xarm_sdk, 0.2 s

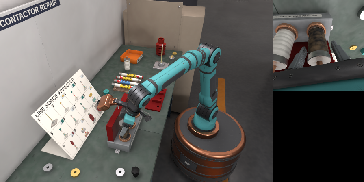R 703 492 122, 37 -3 -93, 10 100 0, 68. Camera 642 1196 878, -1 -80 -60, -100 2 -1
arm.set_servo_cartesian([702.7, 492.3, 122.5, 179.8, 21.5, 174.4])
arm.set_gripper_position(523)

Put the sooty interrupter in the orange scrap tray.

arm.set_servo_cartesian([702.6, 492.3, 122.8, 179.8, 21.5, 174.5])
arm.set_gripper_position(214)
